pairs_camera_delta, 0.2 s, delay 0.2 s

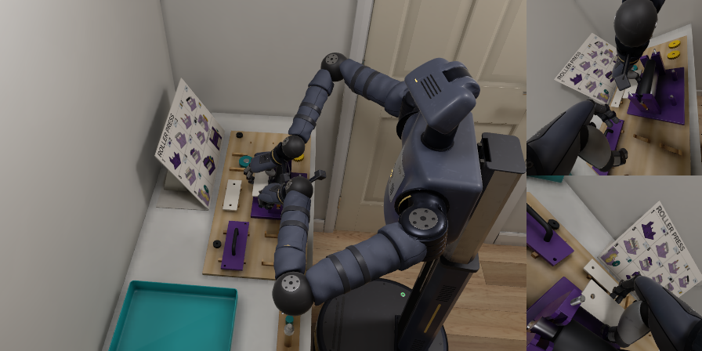R -8 16 1691, 1 52 85, -100 -7 5, 45, tips 15 16 124, 23 76 125, 6 76 125, -10 42 56, -22 41 51. L 40 104 1486, 0 68 74, 64 56 -52, 46, tips 15 -16 124, 24 -77 125, 6 -77 125, -10 -40 66, -21 -40 59. Base. Camera 2147, 0 -68 -73

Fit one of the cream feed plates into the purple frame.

R: position x=+0 y=+7 z=+7 rotation rx=+0.0 ry=+0.0 rz=-0.1 grip=-14 thumb thumb_x=+1 thumb_y=+11 thumb_z=-2 index index_x=-1 index_y=-6 index_z=-1 middle middle_x=+0 middle_y=-6 middle_z=-2 ring ring_x=+0 ring_y=+0 ring_z=+1 little little_x=+1 little_y=-1 little_z=+1 | L: position x=+0 y=+0 z=+0 thumb thumb_x=+0 thumb_y=+1 thumb_z=+0 index index_x=+0 index_y=+0 index_z=+0 middle middle_x=+0 middle_y=+0 middle_z=+0 little little_x=-1 little_y=+0 little_z=+0 | base forward=+0 left=+0 turn_left=+0.0
